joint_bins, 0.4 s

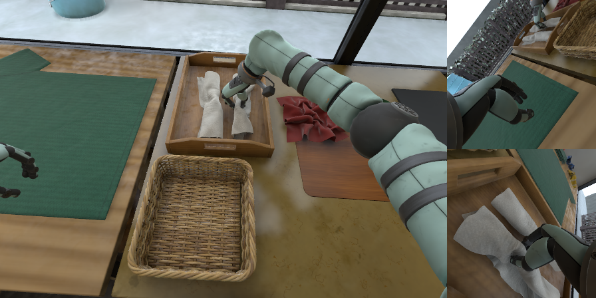R joints 84 35 -54 52 107 -83 -29, 685 -139 32, 9 -27 -96, 22 94 -24, 0, tips 13 26 104, 19 37 104, 4 40 105. L joints 29 116 -20 137 89 -41 51, 434 294 137, 0 0 -100, -93 37 0, 22, tips 13 -22 104, 18 -57 105, 4 -56 105. Torso joints 143. Base. Head -9 39. Camera 213 -12 491, 57 -12 -81, -14 -99 4

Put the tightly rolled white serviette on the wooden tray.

125 130 131 130 129 132 125 1 128 128 128 128 128 128 128 128 128 128 128 128 128 128 128 128 71 128 128 128 128 128 128 128 128 128 128 128 128 128 128 128
